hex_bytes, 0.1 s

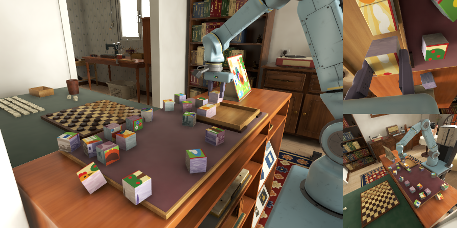R 162 213 829, -1 100 -1, -79 0 61, 39. Base. Camera 309, 0 34 94, 100 0 0

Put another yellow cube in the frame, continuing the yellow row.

803806877800800800990800800800
